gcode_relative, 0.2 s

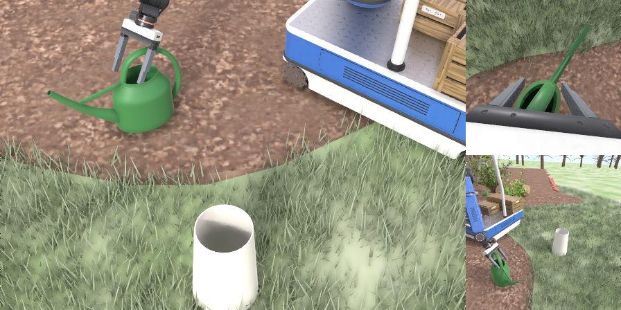R 694 748 235, -4 62 -79, 100 5 -1, 97. Camera -523 1774 1618, 40 -52 -76, -80 -61 0

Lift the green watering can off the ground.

G91 G1 X0.2 Y-0.4 Z-0.6
